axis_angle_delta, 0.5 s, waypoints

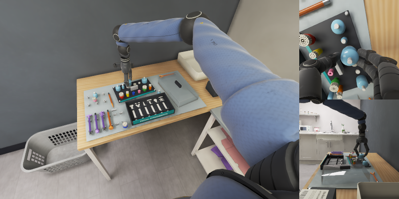R 967 -202 77, 2 1 -100, 92 -38 2, 40, tips 0 -32 177, 15 31 178, -15 30 179. Camera 133 -35 767, 63 -26 -73, -38 -93 0

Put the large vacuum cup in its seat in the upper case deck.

position: 0.1 0.0 -2.3; rotation: 0.69 -0.72 -0.11 0.2; gripper: 2.6; thumb: 0.0 0.6 -0.1; index: 0.0 -0.5 -0.1; middle: 0.0 -0.6 -0.1
